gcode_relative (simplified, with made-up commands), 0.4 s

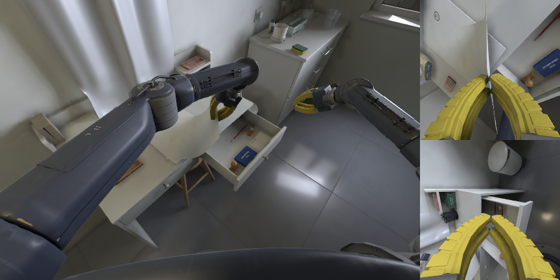R 707 -473 262, 57 42 -71, -57 -42 -71, 0. L 662 -86 268, 4 40 -92, -8 -91 -40, 1. Camera 94 -8 844, 61 -6 -79, -10 -99 0

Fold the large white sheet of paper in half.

T2 G91 G1 X44.4 Y-17.0 Z44.8 A-14.9 B1.0 C16.9 S0.8
